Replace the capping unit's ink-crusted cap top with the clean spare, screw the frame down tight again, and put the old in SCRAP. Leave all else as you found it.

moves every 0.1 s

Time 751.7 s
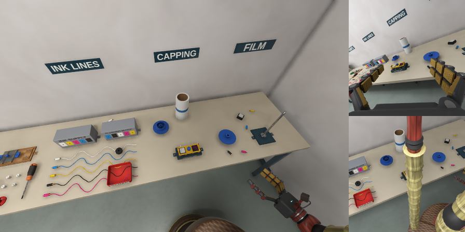C551 R600682302450516585582539541132e617568237

R499499500
B501498504
B505494515
B511488529
R500499500 B517482544
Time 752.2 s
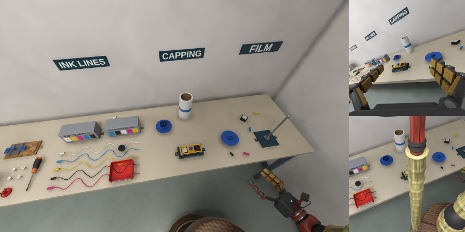C551 R601682302450516585582539541132e617568237

B521477556
B525473567
B528471573
B529469577
B529469577
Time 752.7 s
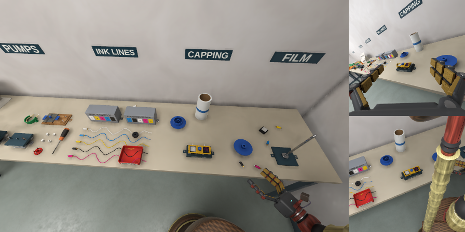C551 R600682302450516585582539541132e615568236

B528470574
B526473568
B522477559
B517482547
B512487532
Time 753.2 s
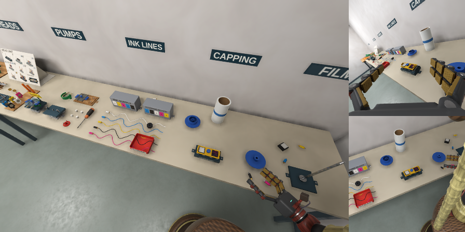C551 R599682302449516585582539542132e615568236

B507493517
hold
hold
hold
hold
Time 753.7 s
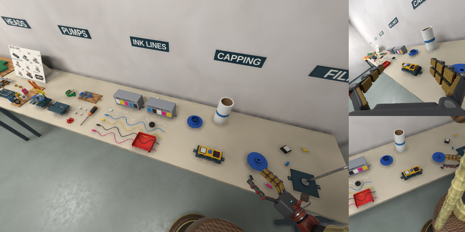C551 R600682302450516585582539541132e617568237

hold
hold
hold
R498498500500500500460
R495499504499498499460
R490499509498496497460
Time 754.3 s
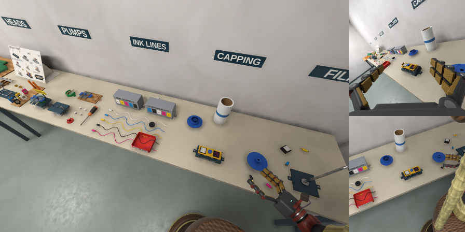C551 R600682302449517584582539542132e616568238

R483499517497493493500
R477499524497490489500
R473499527497487484500
R474500526498486480460
R476499524500484475460
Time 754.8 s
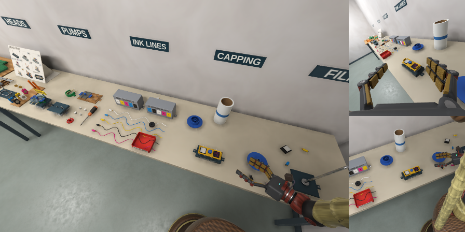C551 R589682314440533572580524556110e604560248

R479499522502483473460
R481499520503482471460
R482500518503480470460
R483500517504478470460
R484500516504476470466
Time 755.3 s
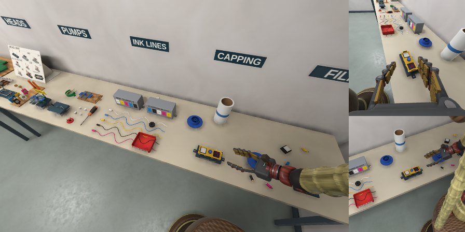C551 R579683325442561554558484580064e584549252

R486499516504475471500
R486498516503473472500
R486499516503472473500
R486500516502471474500
R486499516501470475500
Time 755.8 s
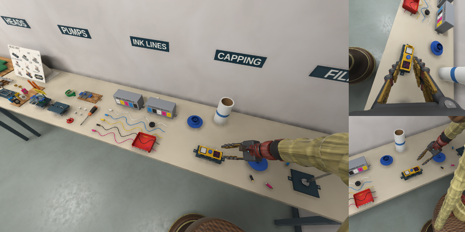C551 R572683334458585533500464593040e569543254

R485500516500469477500
R484502517499468478500
R484504519498468480500
R483508520497469481500
R483513519496470483500
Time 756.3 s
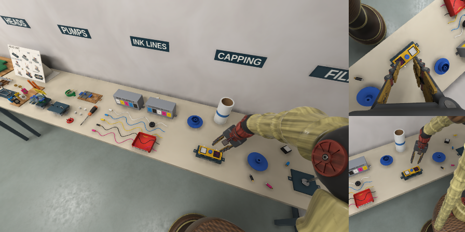C552 R564686344481597512439479576040e560544264

R484520517495473486500
R488524514496478488500
R493525509497483491500
R496522504498488494500
R499517500499492497500
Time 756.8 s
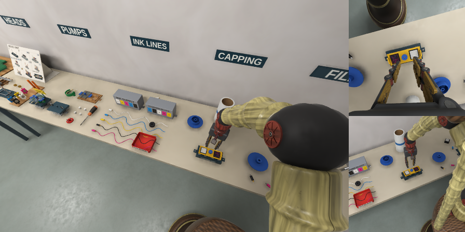C552 R558698350498600500413498549040e554552278

R500510499500495498500
R500504498
hold
hold
hold
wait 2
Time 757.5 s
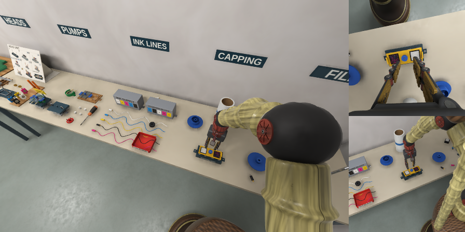C552 R558701350500600500411500545040e553554281

R501498498
R501497497
hold
hold
hold
R501503498
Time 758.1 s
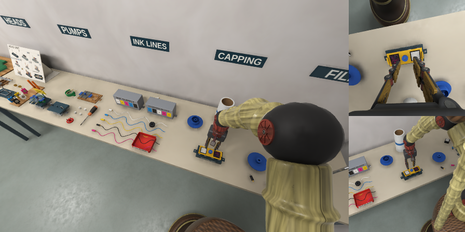C552 R558701350500600500411500545040e553553280

R502509497
R503518497
R503523497500500500500
R503524496
R503520496500500500500
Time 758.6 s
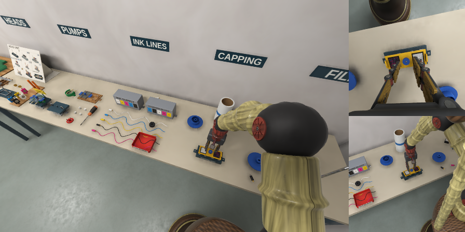C552 R559711349500600500411500545040e554558285

R502513497
R502508498
hold
hold
R500498499
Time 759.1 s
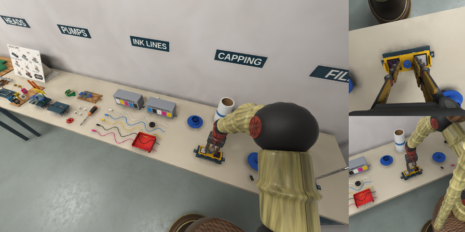C552 R560715349500600500411500545040e555561288

hold
hold
R500498499500500500474
hold
hold
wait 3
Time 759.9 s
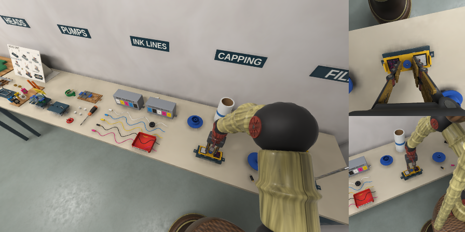C552 R560715349500600500411500545032e555561288

hold
hold
hold
hold
hold
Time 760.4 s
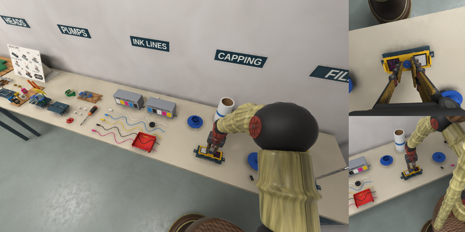C552 R560715349500600500411500545023e555561288

hold
R501498499500494500500
R501498499500483500500
R501498499500468501500
R501498499500454501500
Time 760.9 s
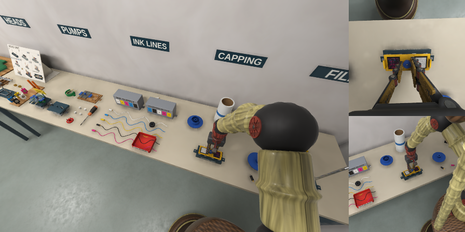C552 R560715349500600500403500523023e555561288

R501498499500446501500
R500498498500443501500
R500498498500442501500
R500498498500442501500
R501498498500442501500
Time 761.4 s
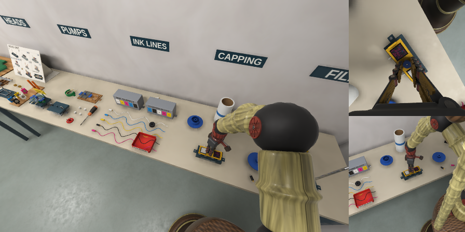C552 R560715349501600500427500431023e555561287

R501498498499442501500
R501498498499442501500
R501498498499442500500
R501498498499442500500
R501498498500442500500
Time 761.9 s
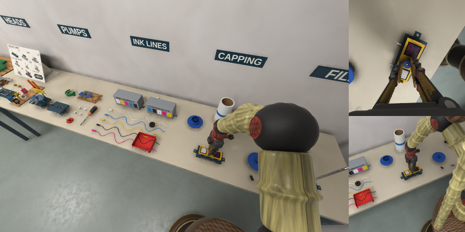C552 R560715349500600500521500402023e555561287

R501498498500443500500
R501498498499443500500
R501498498499448500500
R502498498500459500500
R502498498500474500500
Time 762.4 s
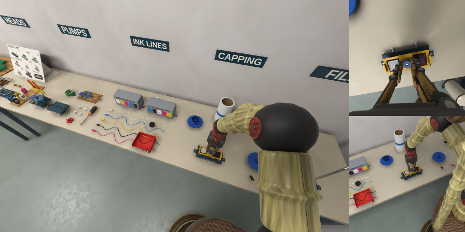C552 R560715349500600500591500457023e555561287

R502498498500488500500
hold
hold
R500498499500500500500
hold
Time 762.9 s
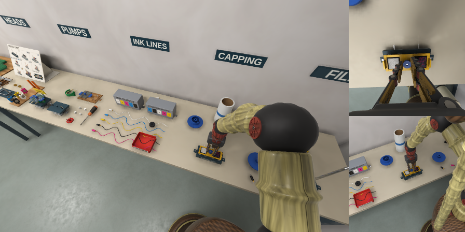C552 R560715349500600500595500468023e555561287

hold
hold
R501498499500501500512
hold
hold
hold
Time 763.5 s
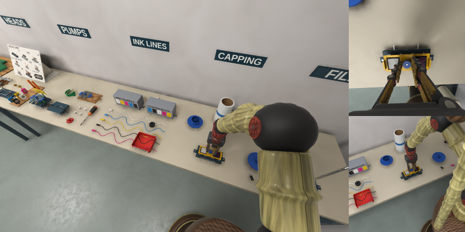C552 R560715349500600500595500467033e555561287

hold
hold
hold
R501498498500510500500
R501498498500523500500
R501498498500539500500
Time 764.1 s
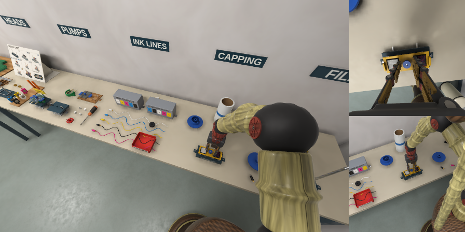C552 R560715349500600500589500454035e555561287

R501499498500553500500
R501499498500561499500
R500499499500563499500
R500498499501563499500
R500498499501563499500
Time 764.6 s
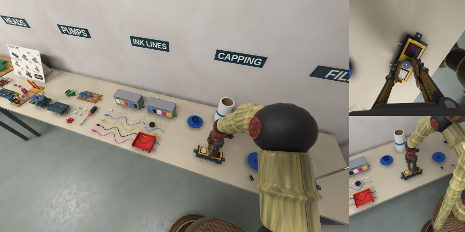C552 R560715349500600500506500400035e555561287

R500498498500563500500
R500498499500563500500
R501499499500563500500
R501498499500563499500
R501498498500563499500
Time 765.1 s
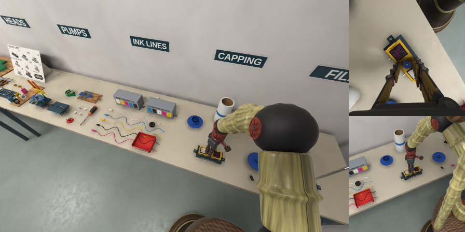C552 R560715349500600500413500451035e555561287

R500498499500563499500
R500499499500563500500
R500499499500563500500
R500498498500563499500
R500498498500563499500
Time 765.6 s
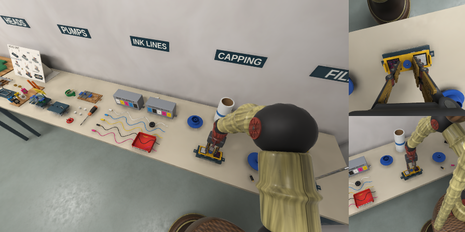C552 R560715349500600499418501557035e555561287

R500498499501562499500
R501499499501562500500
R500498499500563500500
R500498498500563500500
R500498499500563499500
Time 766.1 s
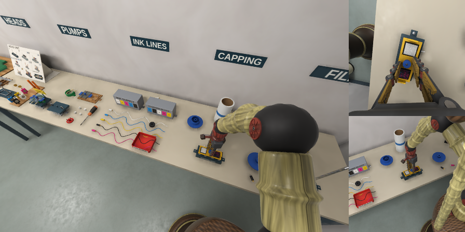C552 R560715349500600499514501599035e555561287

R500499498500563499500
R500499499500563499500
R500499498501562499500
R501498499501553499500
R501498498500540500500
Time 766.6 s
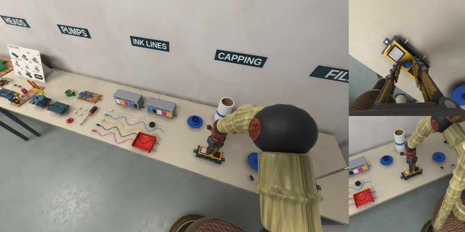C552 R560716349500600500594500535035e555562287

R500498499500523500500
R500498499500510500500
hold
hold
R500498499500499500485
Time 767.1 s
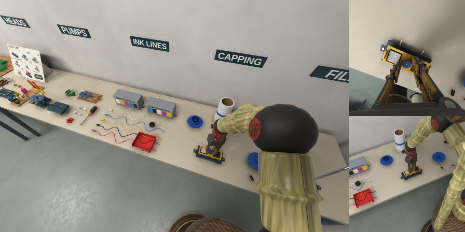C552 R560715349500600499599500514035e555562287

hold
hold
R501499498
hold
hold
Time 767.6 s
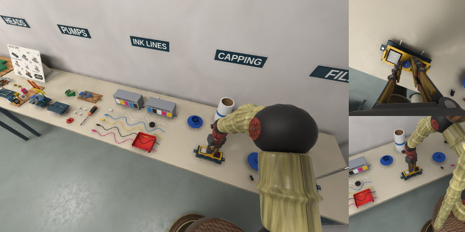C552 R560715349500600499599500515025e555562287

R500498499
hold
hold
R501498499501490500496
R501498499501477500500
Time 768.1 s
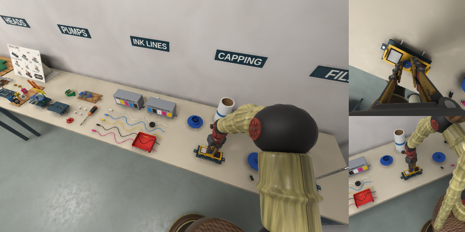C552 R560716349500600500597500524023e555562287

R501498499500460500500
R501498499500447500500
R501498499500439501500
R501497499500437501500
R501497499500436501500
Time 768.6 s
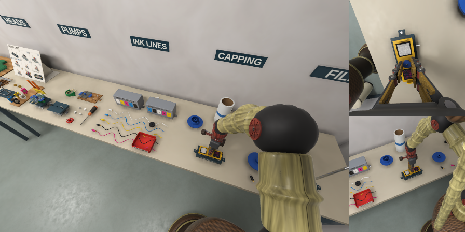C552 R560715349500600500536500593023e555562287

R501497499500436501500
R501497499500437501500
R501497498500437500500
R500497498500437500500
R500497498500437500500
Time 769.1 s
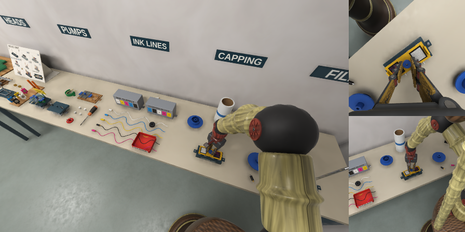C552 R560715349500600500431500573023e555561286

R501497498500437501500
R501497498500437501500
R501497498500437501500
R501497498500437500500
R501497498500437500500
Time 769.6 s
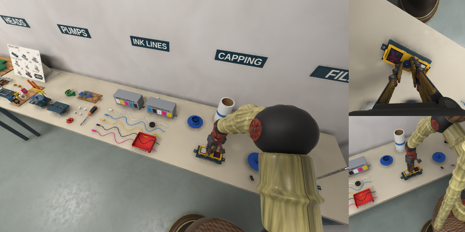C552 R560715349500600500405500470023e555561286

R501497497500437500500
R501497498500437500500
R502496498499437500500
R502496498499437500500
R502496498500437500500
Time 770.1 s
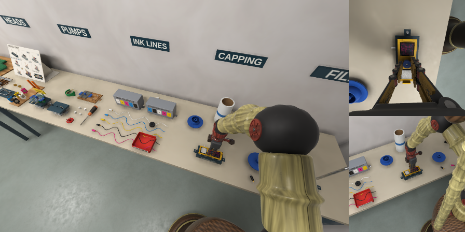C552 R560715349500600500474500404023e555562286

R502496498500437500500
R502496498500437500500
R502496498500436500500
R502496499500437500500
R502496499500447500500
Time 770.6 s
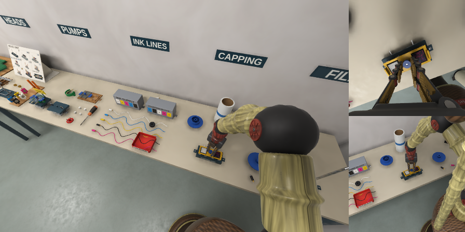C552 R560715348500600499581500442023e555562286

R502496499501460500500
R502496499501476500500
hold
hold
hold
R500498499500500500500
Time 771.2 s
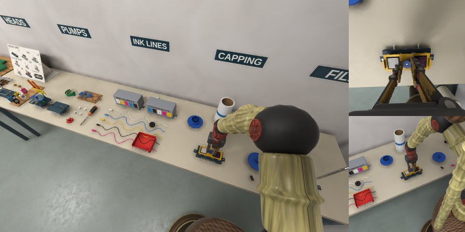C552 R560715348500600500595500468023e555562286

hold
hold
hold
R500498499500500500500
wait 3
R501497499500502500512
R501496499500506500500
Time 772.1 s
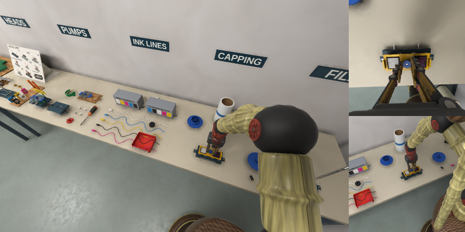C552 R560715349500600499595500468023e554562287

R502496499501515500500
R501496499501525499500
R501496499500541499500
R501498498500555500500
R501500499500561500500
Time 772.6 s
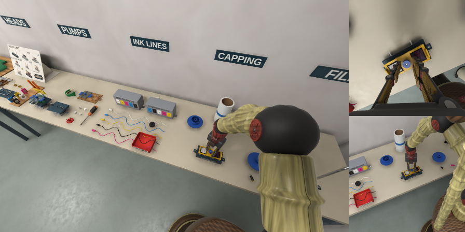C552 R560715349500600500562500422035e555561286

R500499499500563499500
R500498498500563499500
R500498498500563499500
R500499498500563500500
R500499499500563500500
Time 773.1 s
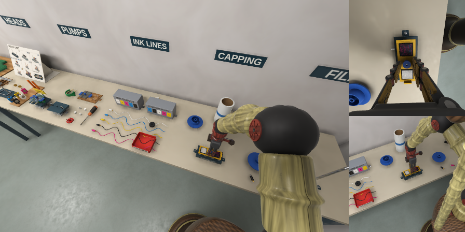C552 R560715349500600500457500410035e555562286

R501499499500562500500
R501498499500562499500
R500498499500563499500
R500498499500563499500
R500498498501563500500
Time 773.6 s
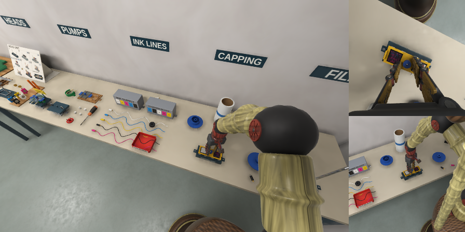C552 R560715349500600499400500498035e555562286

R500498498501563500500
R500498499500563500500
R501499499500562500500
R501499499500562499500
R500498498500563499500
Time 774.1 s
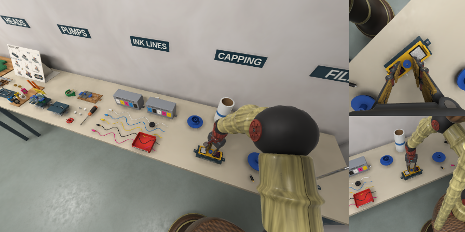C552 R560715349500600500454500589035e555562286

R500498499500563500500
R500498499500563500500
R500498499500563500500
R500498499500563499500
R500498499500563499500
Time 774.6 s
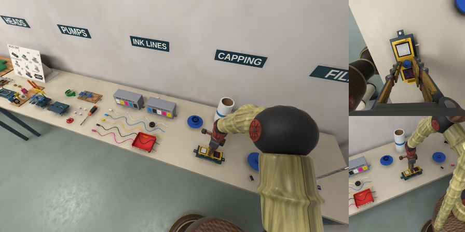C552 R560715349500600499560501580035e555562286

R500499499501560499500
R500499499501550499500
R501498498500537500500
R501498498500520500500
R501498499500508500500
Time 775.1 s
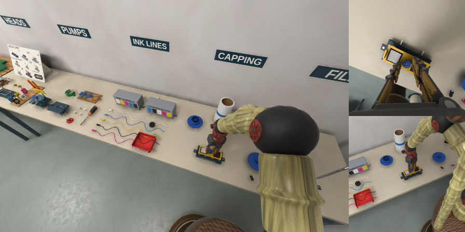C552 R560715349500600499599500516035e555562286

hold
R500498499
R500498499500499500485
hold
R500498499
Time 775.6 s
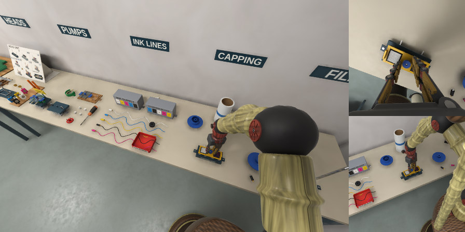C552 R560715349500600499599500515035e555562286

hold
hold
hold
hold
hold
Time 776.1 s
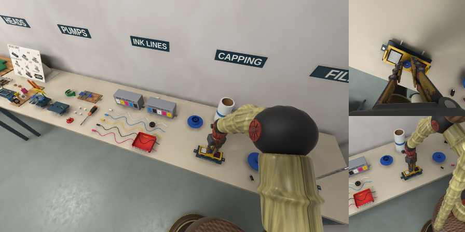C552 R560715349500600499599500515024e555562286

R501498499501498500500
R501498499501488500495
R501498499501474500500
R501498499500457500500
R501498499500445500500
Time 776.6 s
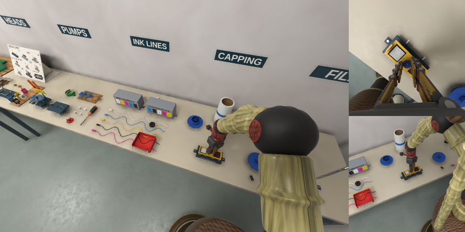C552 R560715349500600500583500556023e555562286

R501498499500438500500
R501498499500436501500
R501498499500436501500
R501498499500437501500
R501498499500437500500
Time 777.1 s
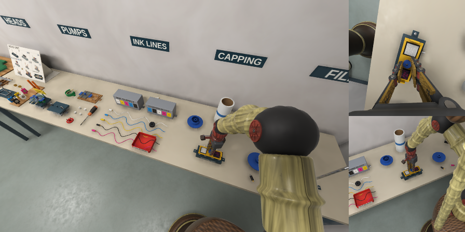C552 R560715349500600500487500599023e555562286

R501498499500437500500
R501498499500437500500
R501498499500436501500
R500498499500436501500
R500498499500437500500
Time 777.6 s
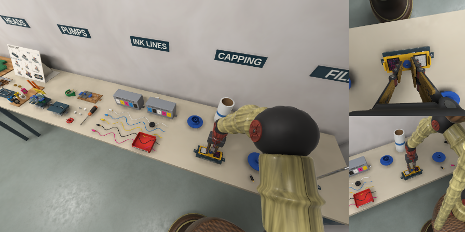C552 R560715349500600500405500531023e555562286

R500498498500437500500
R500498498500437500500
R501498498500437500500
R501498498500437501500
R501498498500437501500
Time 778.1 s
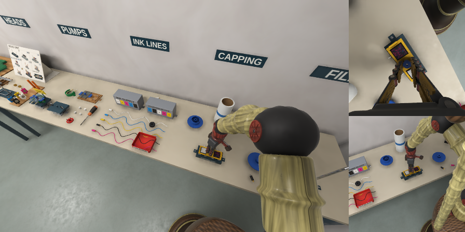C552 R560715349500600500430500428023e555562286

R501498498500437500500
R501498498500437500500
R501498498500437500500
R501498498500437500500
R501498498500437500500
